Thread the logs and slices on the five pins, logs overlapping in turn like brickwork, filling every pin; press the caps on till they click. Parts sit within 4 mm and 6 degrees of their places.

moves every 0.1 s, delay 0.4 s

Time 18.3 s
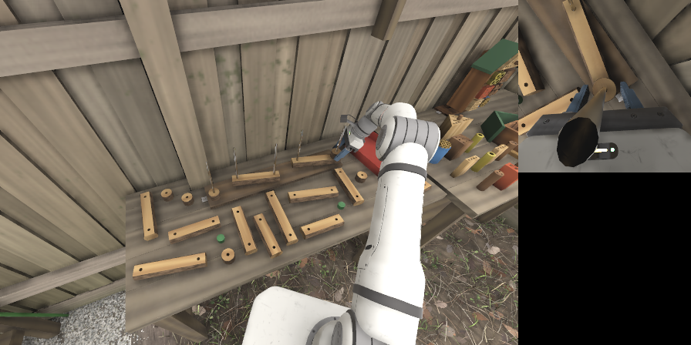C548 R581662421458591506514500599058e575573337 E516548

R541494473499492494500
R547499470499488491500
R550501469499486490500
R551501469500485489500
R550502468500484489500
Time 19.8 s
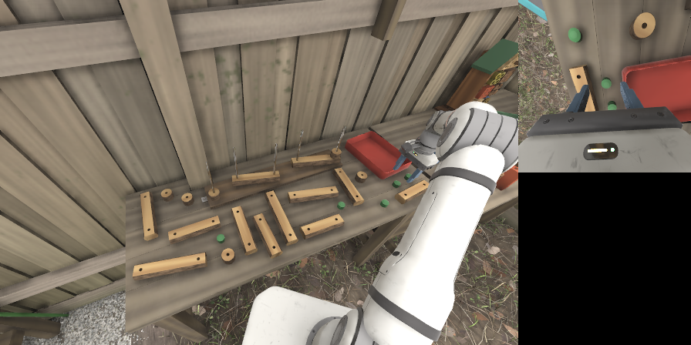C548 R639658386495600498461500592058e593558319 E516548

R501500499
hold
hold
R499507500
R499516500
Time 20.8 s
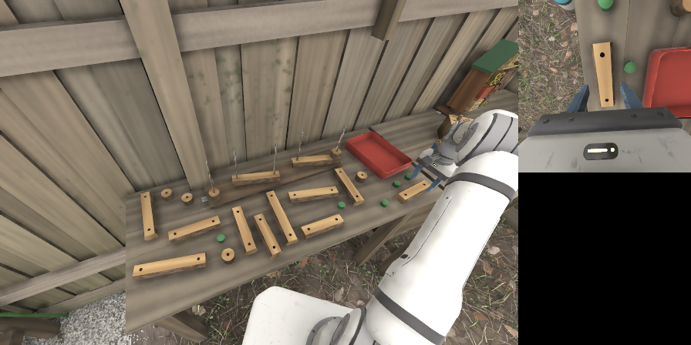C548 R651661378500600499455500589058e598559316 E516548

hold
R500500500
hold
hold
hold
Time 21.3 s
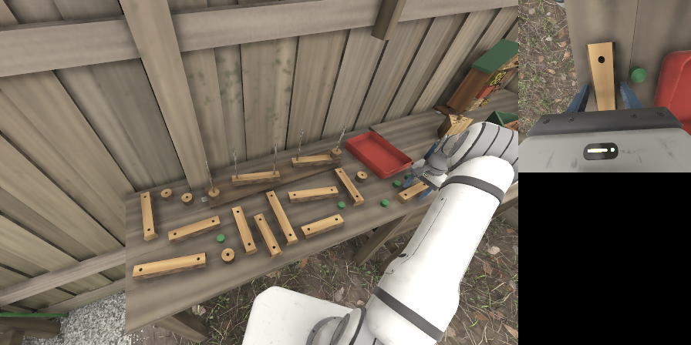C548 R651673378500600499455500589058e600565318 E516548

R500499500500500500473
hold
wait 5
R500500499
hold
hold
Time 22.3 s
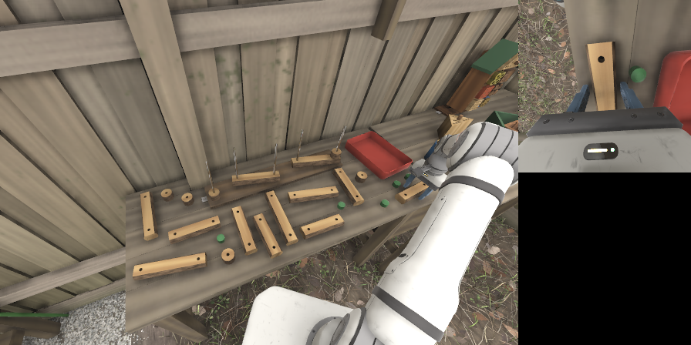C548 R651673378500600500455500589053e600565318 E516548

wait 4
R500501500
hold
hold
R500493500
R500483500
R498467500
R494455499
R482452498
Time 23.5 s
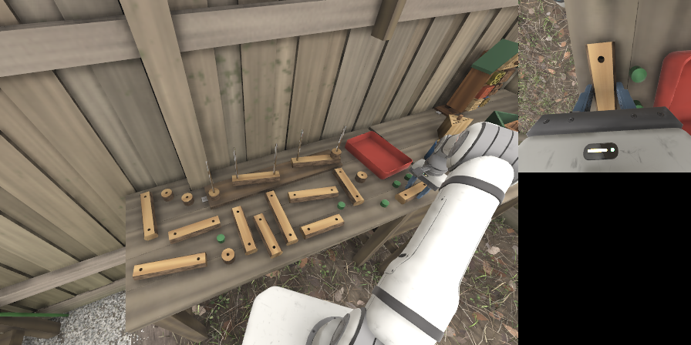C548 R651673378500600499455500589043e601565318 E516548

R469456497
R457465497500499500500
R450472497
R446479497500498500500
R444484496
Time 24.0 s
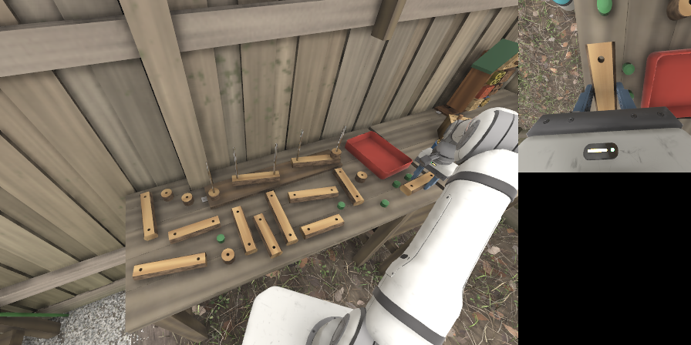C548 R648657378500600500455500589043e596555314 E516548

R444487496499498501500
R444488496499498501500
R443488496500497501500
R443488496
R443488496500498500500
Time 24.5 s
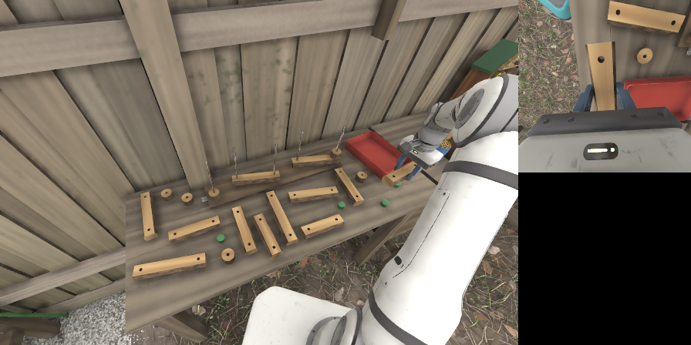C548 R623643376501600500453500588043e579538308 E516548

R444489496500497500500
R444489496500497501500
R443488496500498501500
R443488496500498501500
R443489496500497500500
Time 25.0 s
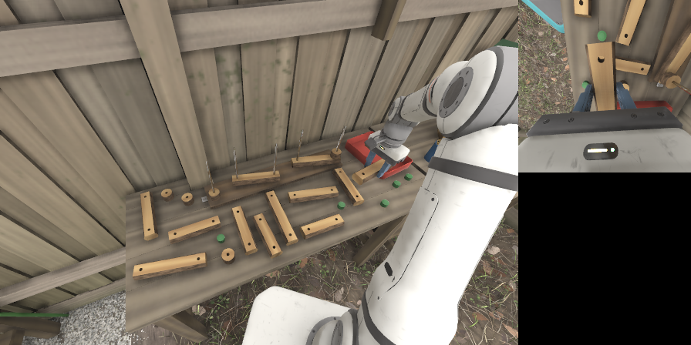C548 R593637374501600500449501586043e564528301 E516548

R444489496500497500500
R444488496499498501500
R444488497499498501500
R443488497500497501500
R443489496
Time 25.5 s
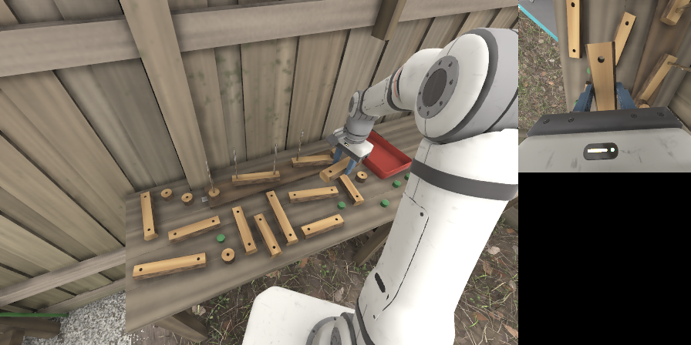C548 R564632372501600500445500584043e551523295 E516548

R443489496500498500500
R444488497500498500500
R443488497500497501500
R443489498500497501500
R443490500
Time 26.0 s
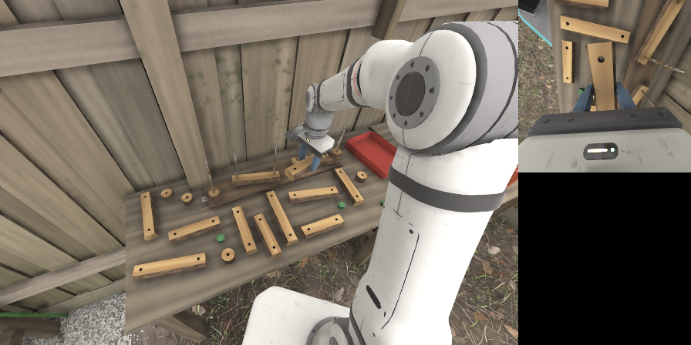C548 R535626370501600499442501581043e541520290 E516548

R443492503500498501500
R444493506500498501500
R444494510500498500500
R445496514500498500500
R449499520
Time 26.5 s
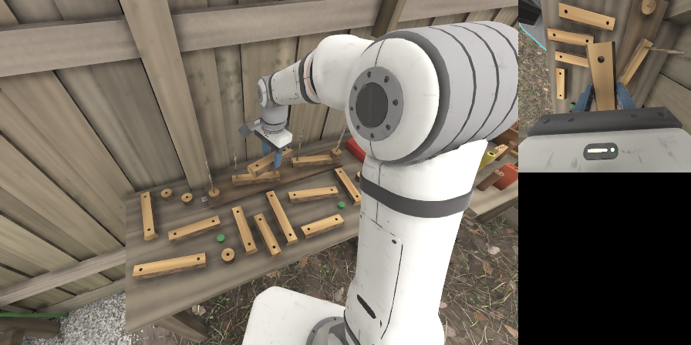C548 R505620369501600500438501579043e531521290 E516548

R455501523
R467502520
R479502513
R491500506
hold
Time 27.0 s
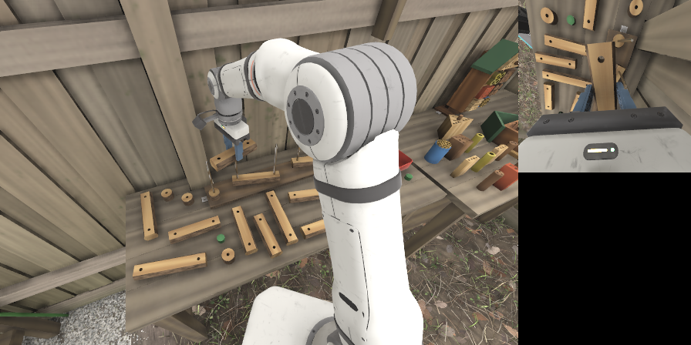C548 R477618375501600500436501577043e518528298 E516548

hold
hold
R500504500
R500508499
R500510499
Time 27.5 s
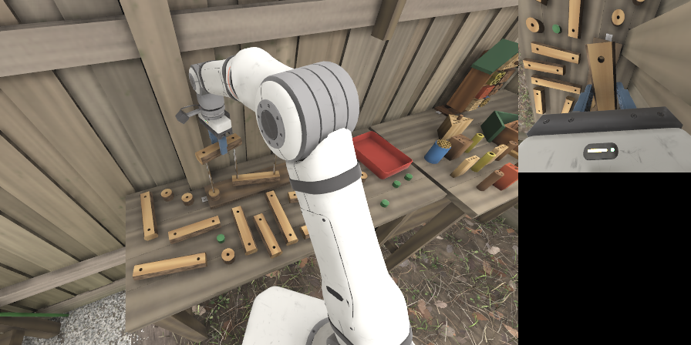C548 R466618381501600500436501577043e512534304 E516548

R501509500
R501509500
R500512500
R500520500
R500529500
R500538500
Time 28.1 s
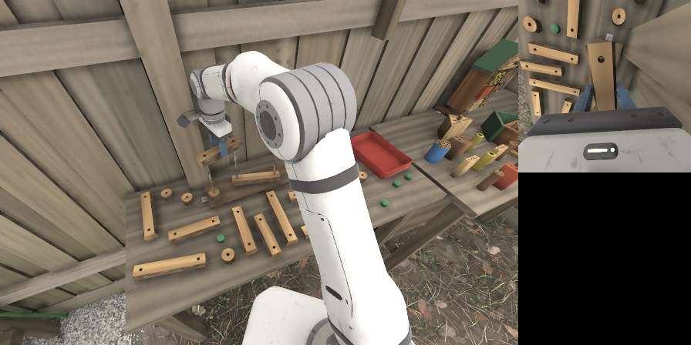C548 R466622381501600500436501577043e511535305 E516548

R500542499
R500543499
R500543500
R500542500
R500539500
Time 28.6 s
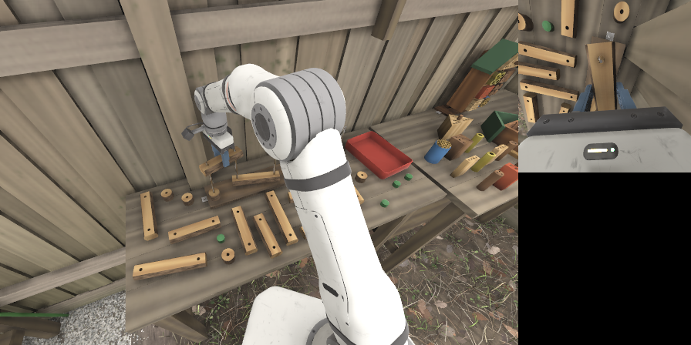C548 R466635381501600500436501577043e509538308 E516548

R500529500
R500519499
R500508500
hold
hold
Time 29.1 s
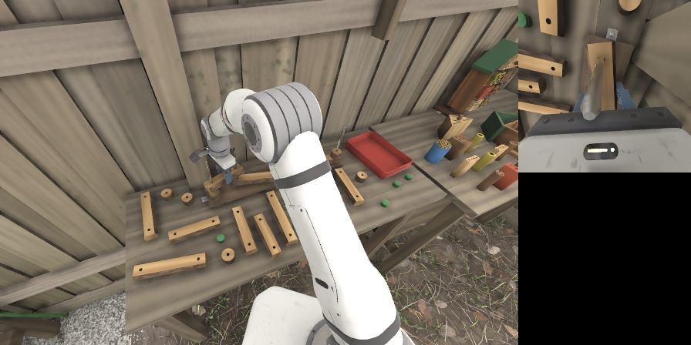C548 R466657381501600500436501577043e505546315 E516548

R500500500500499500515
hold
hold
hold
hold
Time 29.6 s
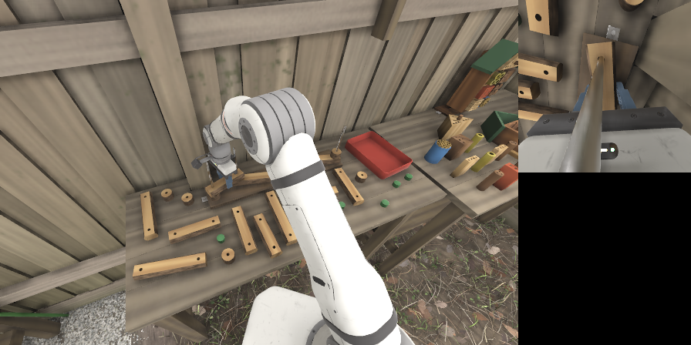C548 R466662381501600500436501577043e504548316 E516548

hold
R500496500
R500489500
R501476499
R501462498
R504454491500502500500
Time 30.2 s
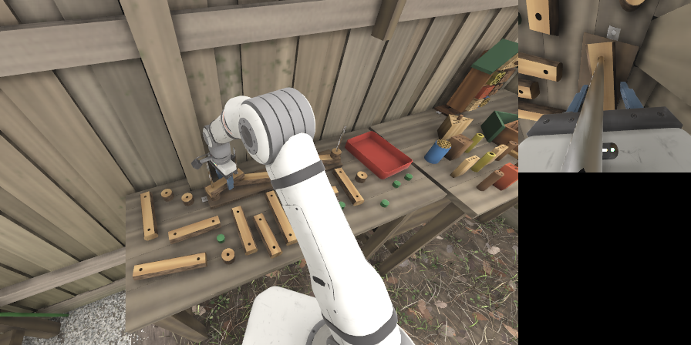C548 R466662381501600500435501576058e504548316 E516548

R508456480500505500500
R513467467500508500500
R517481456499510500500
R512495450499511500500
R501507450500511500500
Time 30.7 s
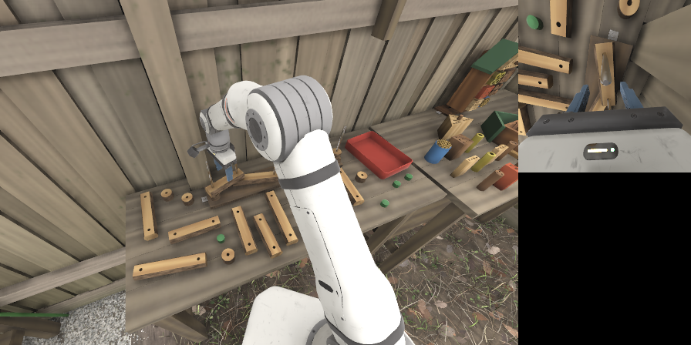C548 R468646378500600500437500577058e508541311 E516548

R486515454500511500500
R472521461500511500500
R463524468499510500500
R457526473499507500500
R456526478
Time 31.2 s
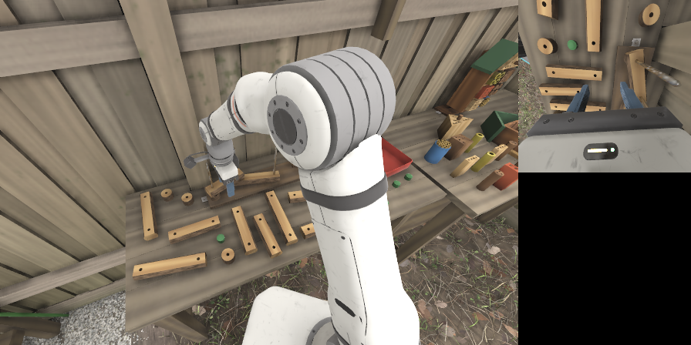C548 R472641355500600500452500588058e514527295 E516548

R456525481500501500500
R463520485
R474514490
R486507495
R494503498
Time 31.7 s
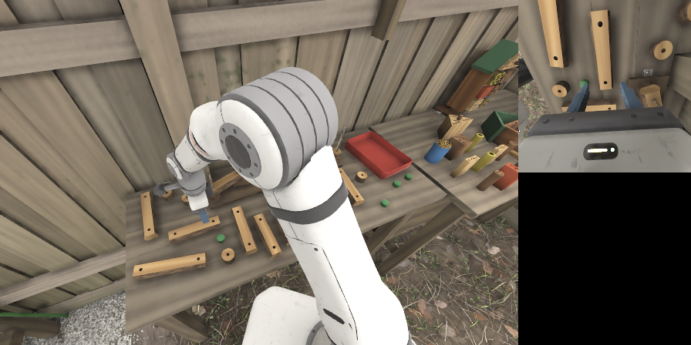C548 R452653341501600500463501593058e502531292 E516548

hold
hold
hold
hold
R500506500
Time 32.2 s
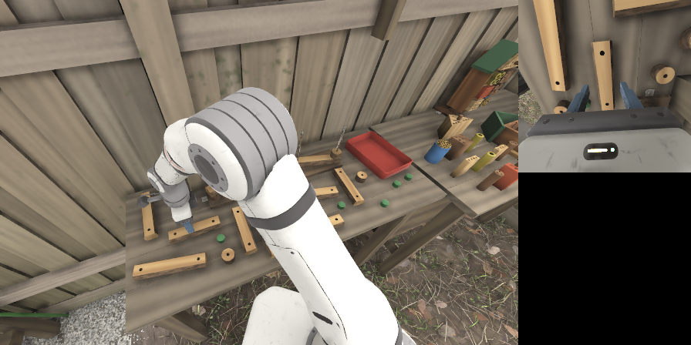C548 R442659337501600500463500593058e493537293 E516548

R500514500
R500526500
R500533501
R501529500
R500520500
R500509500
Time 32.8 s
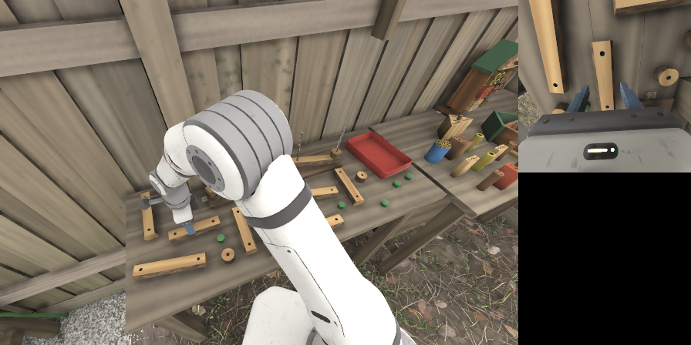C548 R442663337501600500463500593058e492538294 E516548

hold
hold
hold
hold
R500500500500500500473
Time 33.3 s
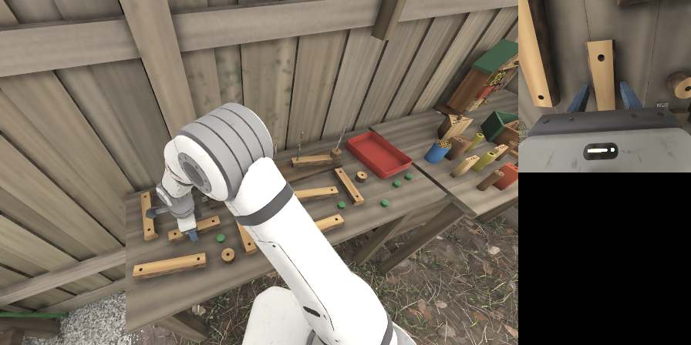C548 R442674337501600500463501593058e488544298 E516548

hold
hold
hold
hold
hold
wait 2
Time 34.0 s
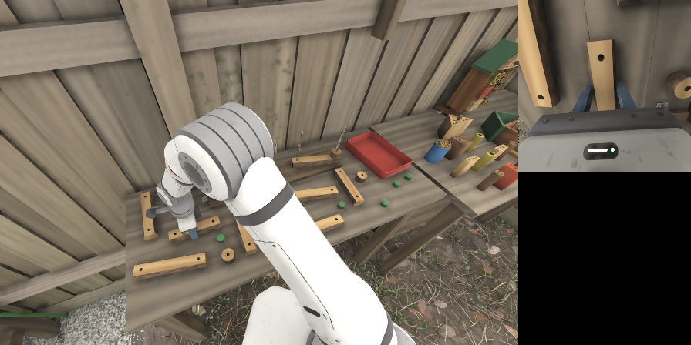C548 R442674337501600500463501593043e488544298 E516548

R500492500
R500482500
R502466501
R505455502
R515451508
R526454515500499500500
R536461522500497500500
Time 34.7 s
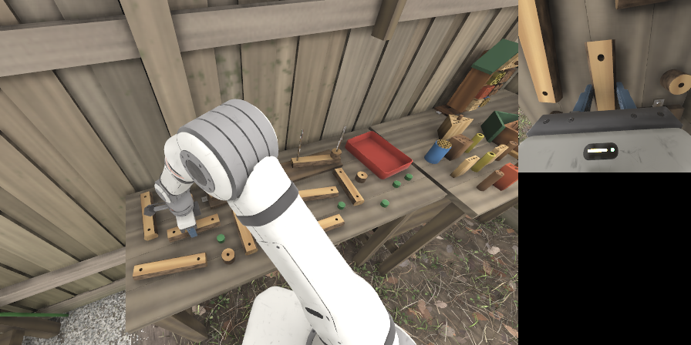C548 R442669337501600500463501593043e489542297 E516548

R541468525500495500500
R545475526500495499500
R546478527500494499500
R547480528500494499500
R548482529500494500500
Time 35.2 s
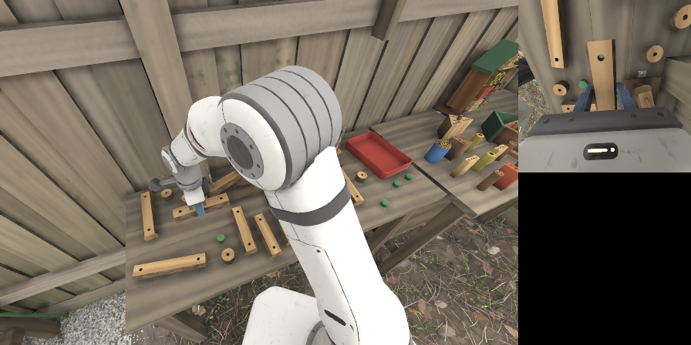C548 R454646344500600500461500592043e503531291 E516548

R548483529500495500500
R548483528500495499500
R547483528501494499500
R547482528501494499500
R548482529500495500500
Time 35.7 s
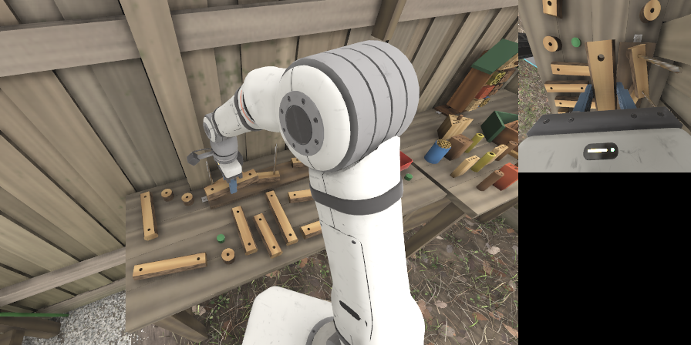C548 R478636358500600499451500587043e517525292 E516548

R548483529500495500500
R547483530500495499500
R545483531500495499500
R543484535
R539487539
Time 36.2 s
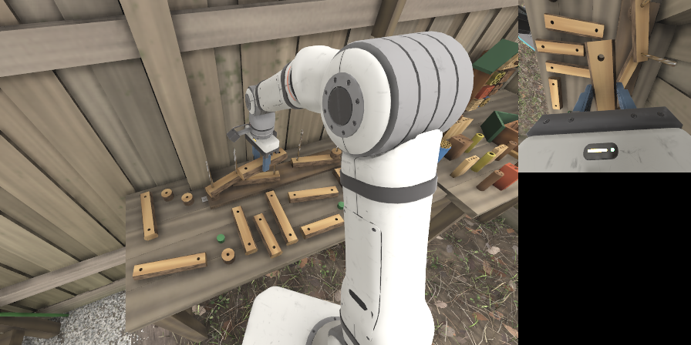C548 R503627373500600499443500582043e528524295 E516548

R527490542
R514495542
R502499534
R496501523
R495500510501499500500
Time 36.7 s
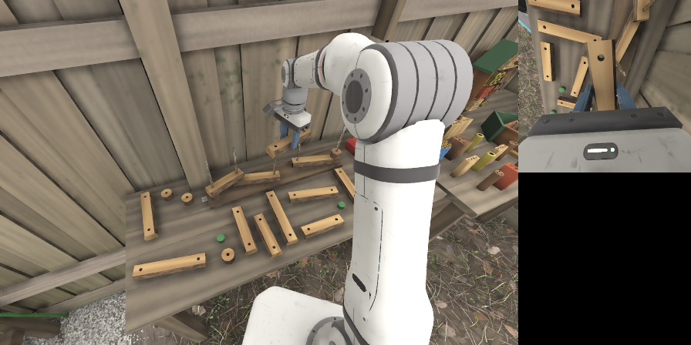C548 R524619391500600499439501579043e536528303 E516548

hold
hold
hold
R500504500
R500508500
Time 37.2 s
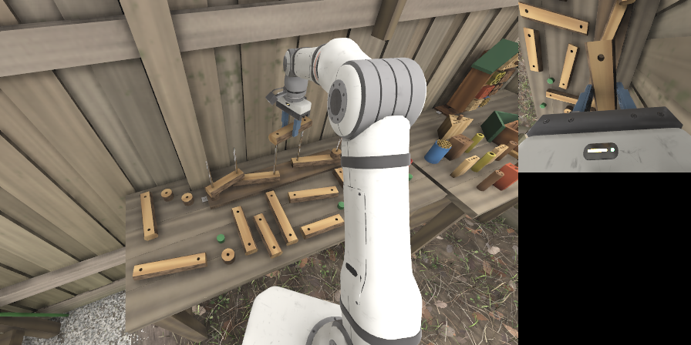C548 R525619404501600499438501578043e536536315 E516548

R500510500
R500509500
R500509499
R500512499
R500520500
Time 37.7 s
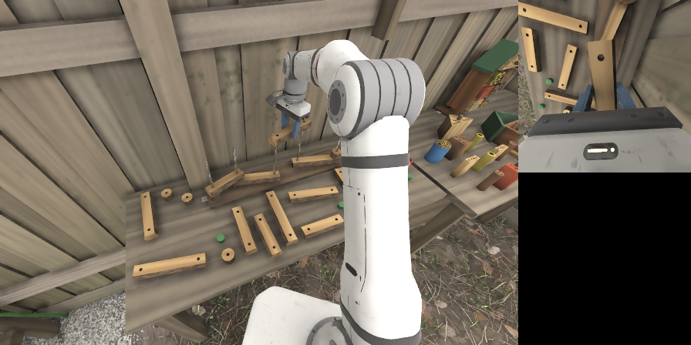C548 R525621404500600500438501578043e536536315 E516548

R500529500
R500537500
R500542500
R500544500
R500544500
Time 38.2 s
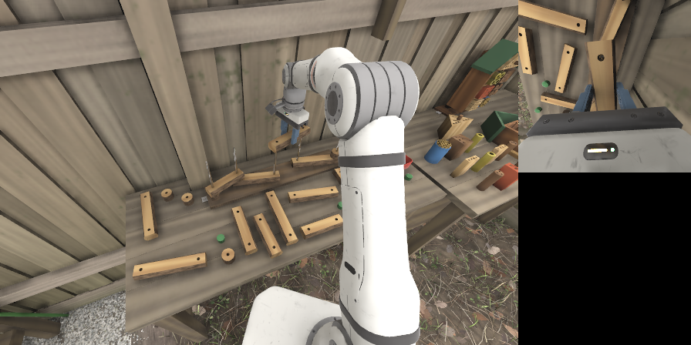C548 R525629404500600500438501578043e536538317 E516548

R500542500
R500538500
R500529499
R500518499
R500508500
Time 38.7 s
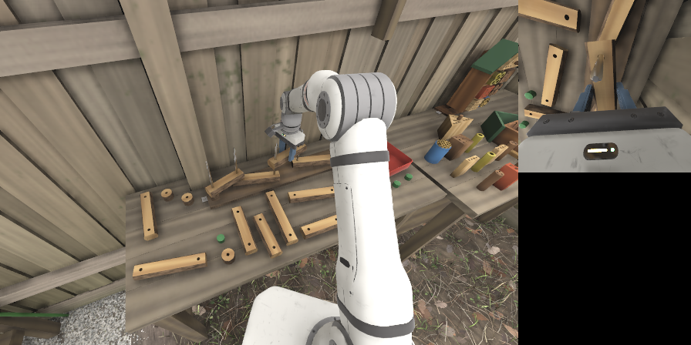C548 R525651404500600499438501578043e535545324 E516548

hold
hold
R500500500500500500515
hold
hold
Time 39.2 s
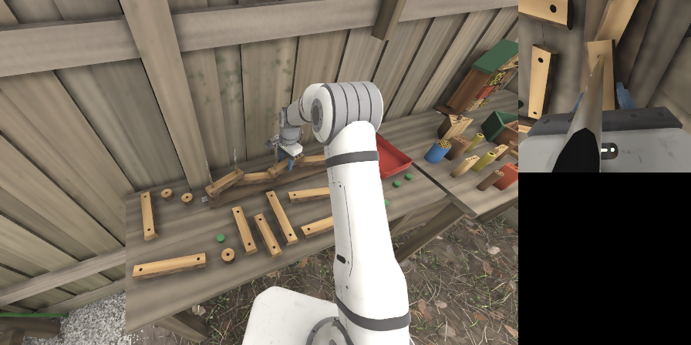C548 R525662404500600499438501578043e534550328 E516548

hold
R500498500
R500492500
R500483500
R500468499
R499456498
